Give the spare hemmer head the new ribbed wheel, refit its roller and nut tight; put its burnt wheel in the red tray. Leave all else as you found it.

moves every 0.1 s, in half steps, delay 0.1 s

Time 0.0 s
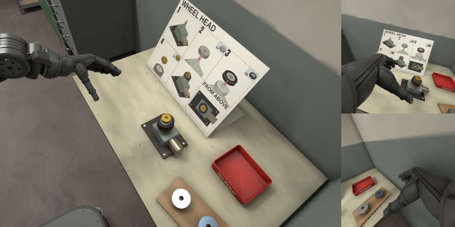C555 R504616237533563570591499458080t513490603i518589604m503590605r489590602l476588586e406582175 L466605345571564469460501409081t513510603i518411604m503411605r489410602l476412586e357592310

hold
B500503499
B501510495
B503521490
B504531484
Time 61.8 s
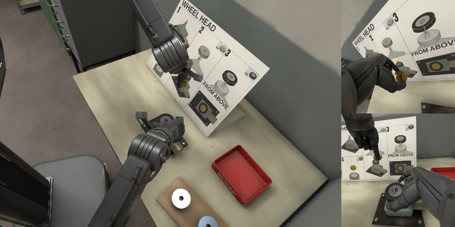C555 R507640341478570567595500531040t512503604i513574605m505537562r492534555l482533550e458617238 L518626371500600500457500410014t513480604i513443605m506463553r492464547l482465543e459545395

Rt500511500i500494500
Rt500503500i500495500
Rt501512500i501486499m500500498r500500498l500500498
Rt502521497i502477496m500500497
Rt502524496i503476495r500500497l501500498
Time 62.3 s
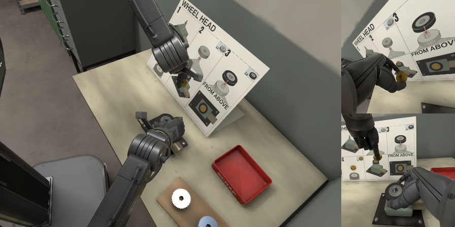C555 R507640341478570567595500531033t512507605i512569605m505537562r492534555l482533550e458617238 L518626371500600500457500410014t513480604i513443605m506463553r492464547l482465543e459545395

Rt502526496i503475495m500500497l501501498
R497492501r500500498
R497484501m500500497r500500498l500500498
R497472501i502475494r500500498l500500498
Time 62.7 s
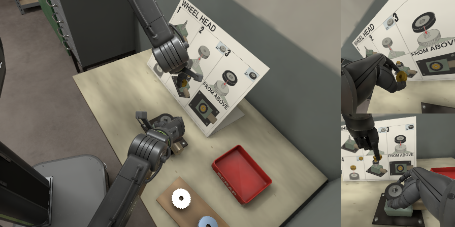C555 R507640341478571567595500531032t512507605i513568605m505537558r492534552l482534547e458617238 L519626371500600500457500410014t513480604i513443605m506463553r492464547l482465543e459545395

R494462498
R487458486m500500498r500500498l500500498
R474462469
R454478450500498500500 Lt502484496
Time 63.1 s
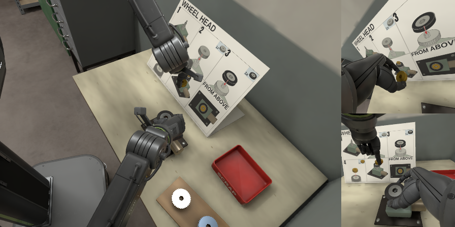C555 R507634340478571567595500531032t513508605i513568605m505537555r492534549l482534544e459615237 L519626371500600500457500410014t513480604i513443605m506463553r492464547l482465543e459545395

R434500435m500501498r500501499l500501499
R420534438
R415564449
R417586465
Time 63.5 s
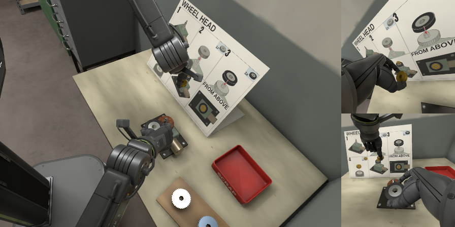C555 R497636330478571567595500532032t513507605i513568605m505538553r492534548l482535543e453612227 L518626371500600500457500410014t513480604i513443605m506463553r492464547l482465543e459545395

R425598477r500501499e437514475
R443600486
R460594492
R476576496
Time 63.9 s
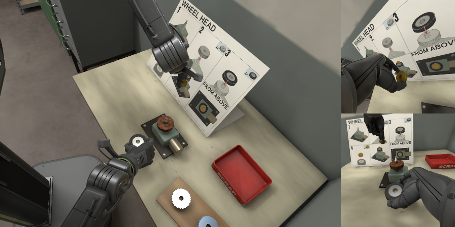C555 R486651326477570567595500532033t513507605i513568605m505538553r492535547l482535543e442614221 L518626371500600500457500410014t513480604i513443605m506463553r492464547l482465543e459545395

R488558497
R494538499
R497522501
R497510501
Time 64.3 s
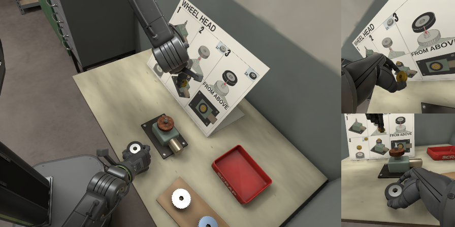C555 R484661325477570567595500532033t513507605i513568605m505538553r492535547l482535543e438617222 L519626371500600500457500410014t513480604i513443605m506463553r492464547l482465543e459545395

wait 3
Rt500513499i501487498
Rt499500500i500499500
Rt500499500i500501500
Rt500499500i500501500
Rt500499500i500502500
